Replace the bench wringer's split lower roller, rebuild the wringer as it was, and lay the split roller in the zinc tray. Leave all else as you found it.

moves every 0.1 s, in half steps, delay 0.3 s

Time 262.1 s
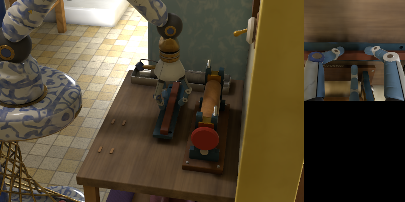C533 R511692552500600500565499576054t500465647i530518646m470517646e449576551

hold
Rt500503500i498499500m502499500
Rt500509500i493496500m507496500
Rt500512500i490494500m510494500
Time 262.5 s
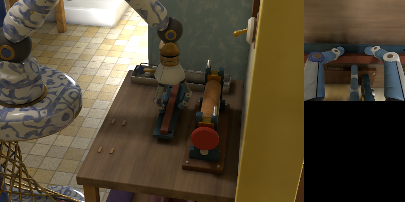C533 R511695552500600500564500576054t500465647i530518646m470517646e450577551

Rt500512500i490494500m510494500
Rt500508500i490494500m510494500
Rt500506500i496497500m501499500
Rt500501500i495498500m499500500
Rt500504498i497499498m506497497
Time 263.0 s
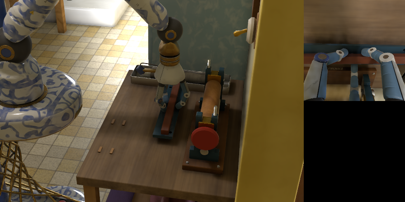C533 R511695552500600500564500576034t500476647i522513647m478512647e450577551

Rt500506497i493497497m512493495
Rt500508497i491496496m515491494
Rt500507497i491498496
Ri492500497m512492495
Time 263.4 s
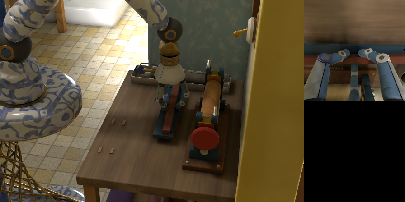C533 R511695552501600500564500576028t500480647i518509647m478513647e450577551

hold
Ri494502498
Rm512491494
R500498500
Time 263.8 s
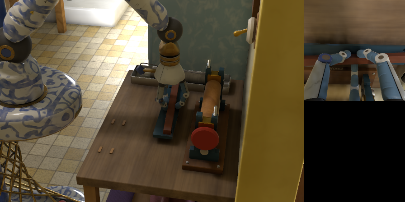C533 R511695552500600500564500576023t500482646i515506645m479513647e450577551

R500490500i493503498
R500478500
R502462499
R506450495499500498500
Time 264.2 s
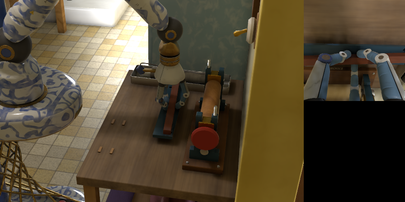C533 R511695552500600500564500576023t500482646i515507645m479512647e450577551

R516434483500500496500
R527420473498500492500t499504499i494503499m513490494
R533414468497502490500
R534410465497502490500
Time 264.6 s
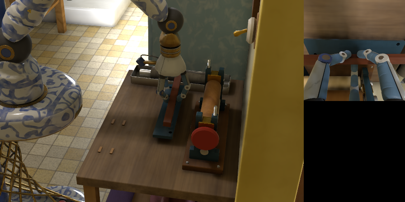C533 R512686551501600500564499576023t500483645i515508645m479512647e447574551

R536408464499500489500t500505498i494497497m513493495
R536410461498500487500
R540414459497500486500
R544422455497502486500
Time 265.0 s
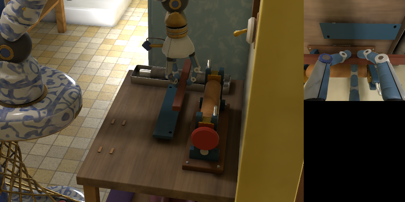C533 R519667544509600499565495576023t500482646i514508645m478512647e440570549

R553450446498502487500i493501498m512491495
R559484443497500490500
R548512453498500492500
R530526471
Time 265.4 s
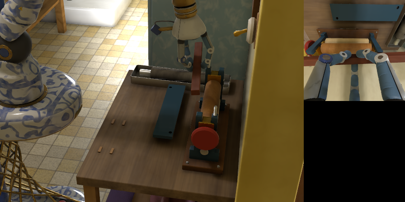C533 R529650535518598497565490576022t500483646i515505644m479513647e438569547

R513520486
R506508495499500498500i494503498m512491494
hold
R498498501499500498500
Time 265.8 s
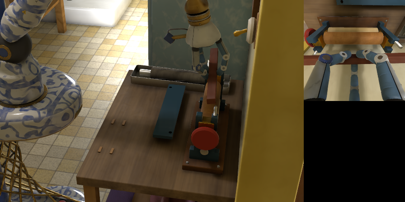C533 R538653527522597497564488576022t500483646i514505645m479512648e444573543

hold
hold
R496500500498504496500
R492502502496508493500
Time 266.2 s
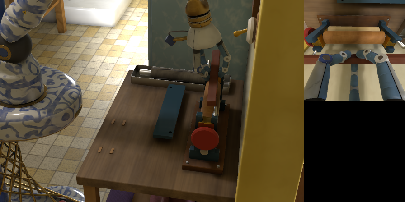C533 R538653526523597496564488576022t500483646i514506644m478512648e445574543

R495500503496506493500
R498504501
R500516500
R500528500
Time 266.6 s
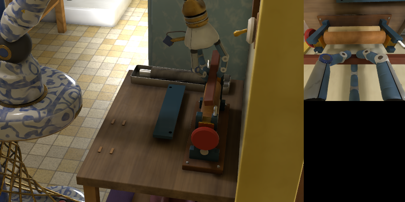C533 R537653527526596494566487574022t500483646i514506644m478512648e443572544

R500532500
R500530500i494504499m513490494
R500524500
R500518500
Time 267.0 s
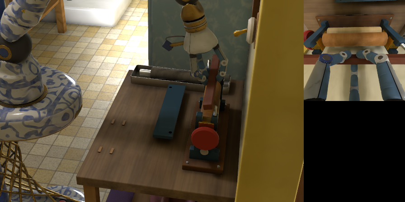C533 R537657527527596493566487574022t500483646i514506644m478512648e443572544

R497512499i495498497m514493494
R496504500
R494500501
R492502502i495501498m513492494
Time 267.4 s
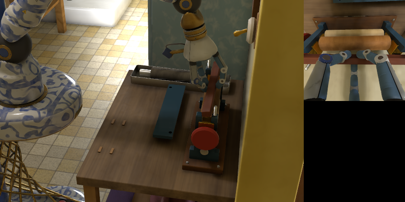C533 R537663526527596493566487574022t500483646i514507645m478512648e445573544

R494504501500500504500
R498506501501500511500
R504508500504500521500i496501499m513490494
R508510498505500527500
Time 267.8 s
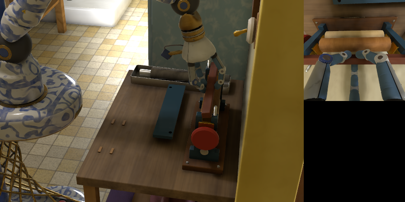C533 R536663527527596493566487574021t500484646i513505643m478513648e444573544

R506512499506500524500
R504510500505500518500t500503498i496502499
hold
hold
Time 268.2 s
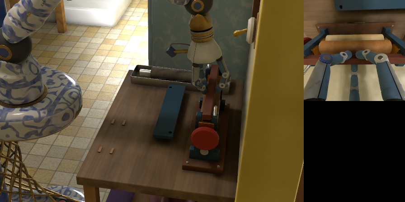C533 R537665526512599495568495573020t500484645i513505643m478513648e450578543

hold
Rt500503499i497502500m510493496
Rt500501500i499501500m504498499
Rt500499500i501500500m499500500
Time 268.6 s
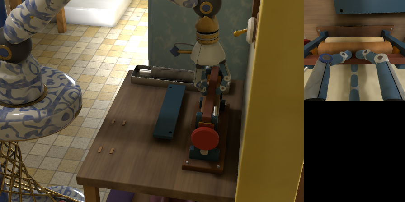C533 R537666527507600497568498573020t500484645i513505643m478512648e455582542

Rt500499500i501501500m499501500
R500500500t500498500i502502500m499501500
Rt500497500i502502500m499501499
Rt500493500i506504501m496502499
Rt500486501i512508502m493504499
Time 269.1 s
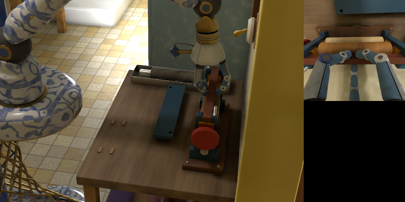C533 R537666527507600497568498573023t500483645i514505644m476514648e455582542

Ri511508502m495503499
Ri509507502m498501499
hold
hold
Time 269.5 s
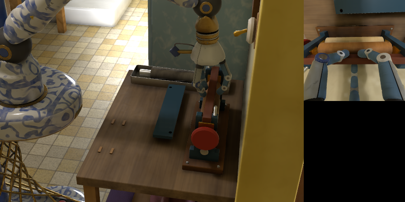C533 R537666527507600497568498573036t500475646i519509645m473516647e455582542

R500496500t500499500m501500500
R500472500
R495448503t500497500i503502500m498501500
R473450523501500502500t500491500i508505500m493504500
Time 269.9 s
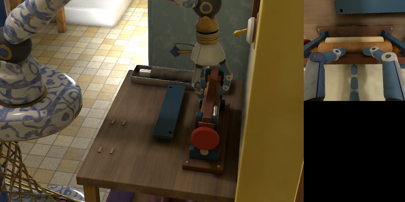C533 R537666527507600497568498573049t500468646i528516646m471517647e455582542

R452470547t500486500i512508500m488507500
R439498560501500502500t500483500i515509500m485508500e450456534
R434526560502502504500t500483500i516509500m484509500
R440552555
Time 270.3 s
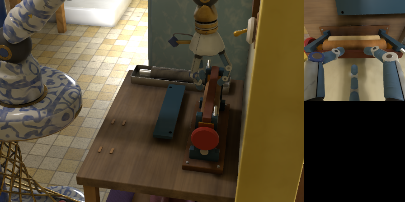C533 R535658528506600497568498573055t500464646i531517647m469518647e452579543

R448568547502500504500
R453578544502500504500
R457584540
R462586535502500504500
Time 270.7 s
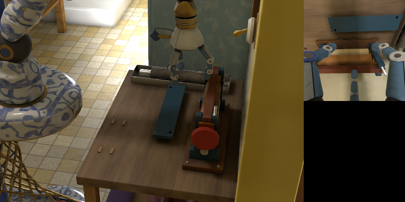C533 R522663541505600498569498573095t500444647i548528647m452528647e442571549

R466580531
R475568522
R487552514
R496528505
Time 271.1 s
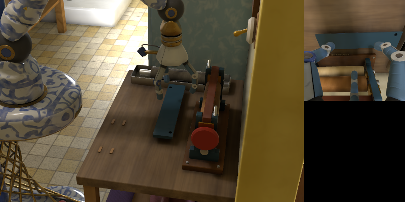C533 R512680549503600498569499573099t500442646i550529647m450529647e443571551

hold
R499500498
hold
R500502500
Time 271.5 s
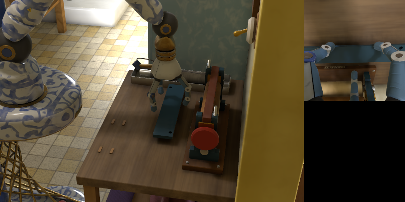C533 R509691553502600499569499573100t500442646i550529647m450529647e446574552

R500508500502500499500
R500516500
R500526500
R501530502
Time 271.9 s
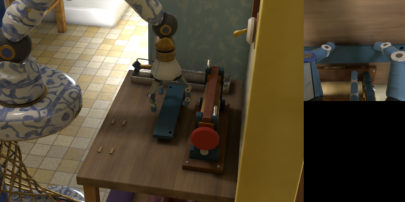C533 R509692553503600499569499573100t500442646i550529647m450529647e446574552

R500530500
R500528500
R500524500
R500520500
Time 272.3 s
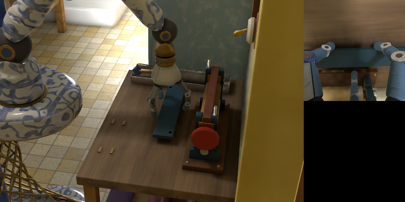C533 R509697553503600500569498573100t500442646i550529647m450529647e449576552

R500512500
hold
hold
Rt500505500i498499500m502499500
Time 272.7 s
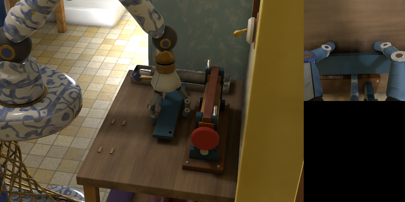C533 R509702553503600500569498573100t500442646i550529647m450529647e452578552

Rt500510500i493496500m507496500
Rt500513500i490494500m510494500
Rt500509500i490494500m510494500
Rt500508500i490494500m510494500
Rt500510500i489494500m510494500
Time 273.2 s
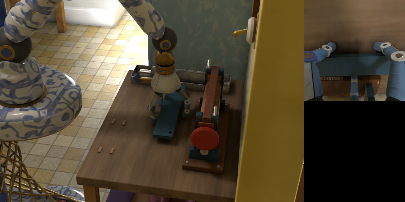C533 R509703553503600500569498573094t500447646i548528647m452528647e452579552

Rt500511500i489494500m510494500
Rt500501499i497499499m503498499
Rt500502499i495498499m508496498
Rt500504498i494498498m511494497
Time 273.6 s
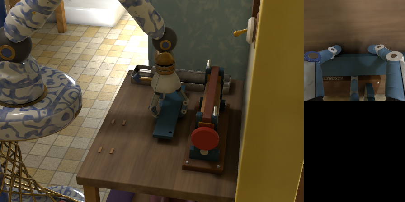C533 R509703553503600500569498573068t500459647i537521647m463521647e452579552

hold
Rt500508499i491498498m512493497
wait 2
Ri494500499m510492498
R502496499
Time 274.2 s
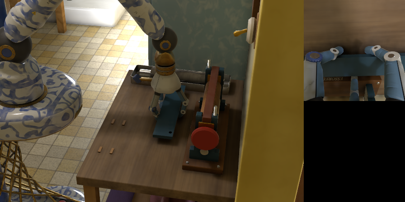C533 R509703553503600500569498573059t500463646i531517645m465520646e453579552

R500486500
R500472500
R501452497t500505499i494501499
R505436493
R514410484
R523396475500502500500
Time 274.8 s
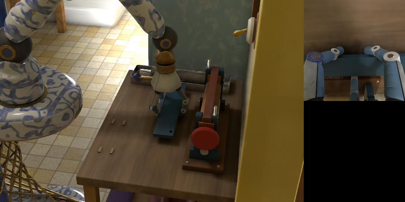C533 R509701553502600500569499573058t500464646i530516645m464521647e451578552

R529388469i494502500m511491497
R531390468
R531388468
R535390467
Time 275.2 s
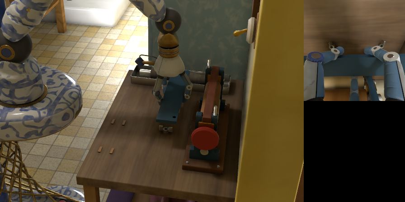C533 R512685550503600500569498573058t500464646i530517645m464520647e444573550

R542400459
R551420450
R563458439
R569494433
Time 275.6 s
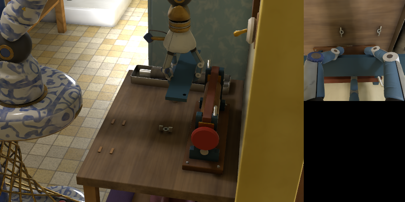C533 R519662543502600500569498572058t500464646i530517646m464520647e441570548

R554522448
R533528468
R515516486i495496498m513494497
R504506495
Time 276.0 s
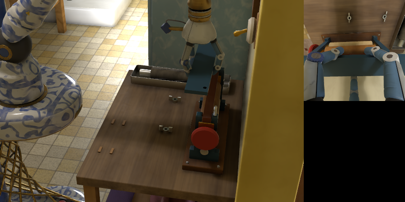C533 R532653530502600500569499572058t500464646i530517646m463520647e450578543

hold
Ri493500498m512492497
hold
Ri493502499
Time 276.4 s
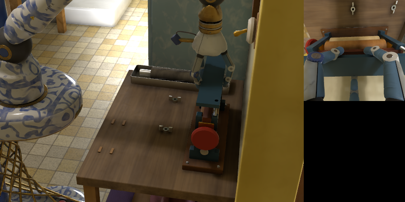C533 R536658526502600500569499572058t500464646i530515646m464520647e455583541

R499494503499502498500
R498496505497502499500
R498498505496502500500
R499502503498502501500i493503499m512491497
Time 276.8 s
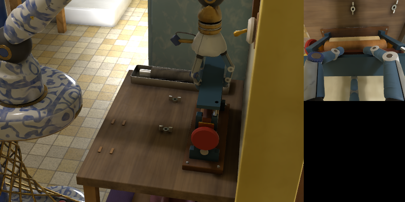C533 R536658526502600500569499572057t500464646i529515645m464520647e455582541

R498506501
R499506498
R498504501
R498492501
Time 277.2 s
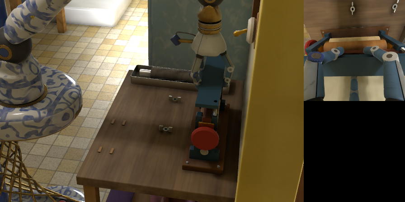C533 R536659527502600498570500571057t500465646i529515646m464520647e455583542

R500488500t500504499i495501499m508495498
Rt500507499i494495498m512496498
hold
Rm512495498
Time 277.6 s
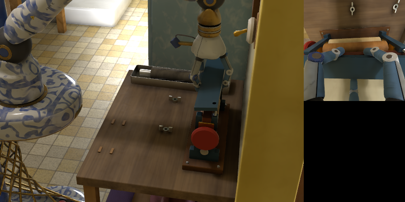C533 R536661527501600498570500571052t500466646i527517646m468516646e456583542

Ri493500498
Ri493502499m510493498
R500490500t500504498i494503499m509493498
R498490501499498498500m508493498
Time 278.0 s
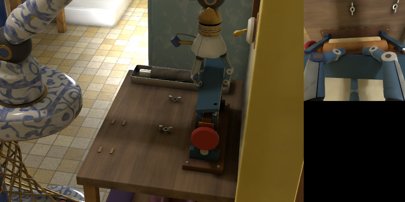C533 R536660527501600498570500571050t500467646i527513645m469518646e456583542

R496492500t500503499i495503499m508493498
R494494501499498498500t500504499i494503499m509493498
R496500500t500505498i493503498m510492497
R498504501t500506498m511493497
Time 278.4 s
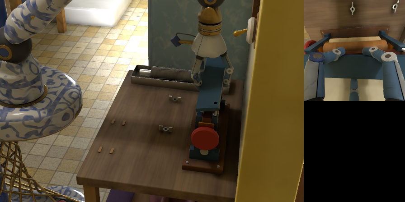C533 R536660527502600498570500571050t500467646i527514646m468517646e455583542

R498506501i493503498
R498506501
R498506501
R500506500
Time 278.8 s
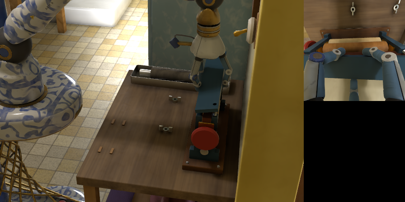C533 R535661527502600498570500572049t500468646i526515645m467517646e455582542

R500506500t500503499m510491497
R500506500
R500492500
hold
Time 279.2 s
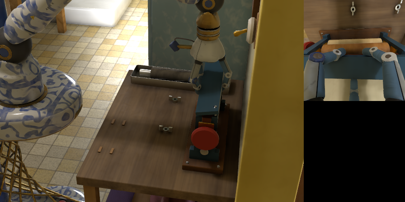C533 R535663527502600498569500572049t500469645i526514645m468517646e455583542

hold
hold
hold
hold
hold
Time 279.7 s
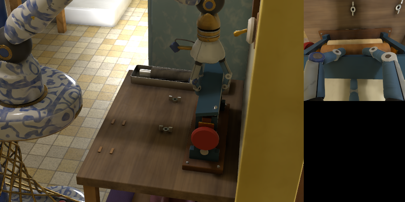C533 R535664527501600498569501572049t500468645i526514645m467517646e456583542

hold
R498486501
hold
R496488502
R496494502
R496500502
R496506502
R498508501
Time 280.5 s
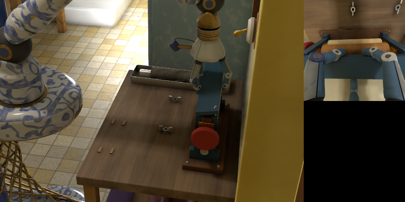C533 R535663527502600498569501572049t500469645i526514645m467517646e455583542

R498492501t500503500i494504499m510491497
hold
R497488499
hold
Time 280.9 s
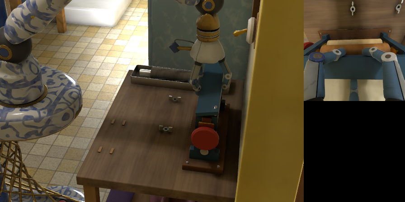C533 R535665527502600498569500572049t500469645i526514645m467517646e456583542

hold
hold
hold
R498490501t500501500i495504499m509493498
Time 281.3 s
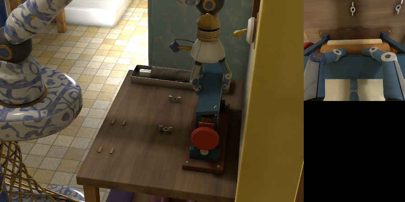C533 R535664527501600498569501572049t500469646i526515646m467517646e456583542

hold
R496490500t500501500i496504499
R496492500t500500499m509494498
R496498500t500499500i497503499m508494498
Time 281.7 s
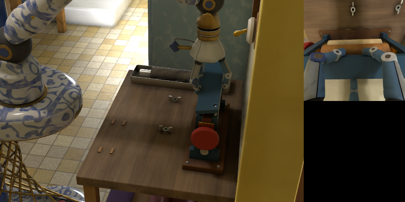C533 R535664527501600497569501572049t500469646i527515646m467517646e456583542

R496502502
R496506502502502499500t500502500i494502498m510492497
R497490499i492502498m512491497
Rt500504499i494497498m513494497
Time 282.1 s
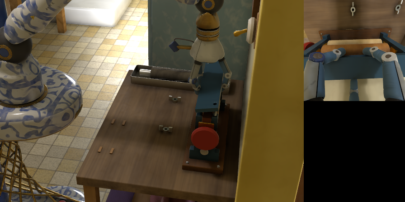C533 R535664527502600498569501572051t500468646i527515646m466518646e455582542

R496488502499500498500
hold
Ri493500498
hold
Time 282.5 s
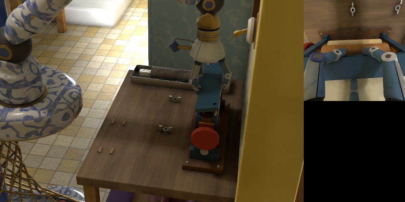C533 R535664527501600498569501572049t500470646i527514646m467518646e455583542

R498494501501500497500t500502500i495502499m510495498
R498492501t500501500
R498490501501500497500m509495498
Ri496503499m509496498
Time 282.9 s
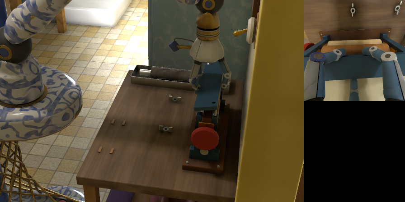C533 R535664527501600498570501572049t500470645i527513646m467517646e455583542

R500494500t500500499m508496498
R500498500i496504499
R500502500t500501500i495503499
R498506501t500503499i493502498m510494497
R498494501t500504499i492501498m511494497
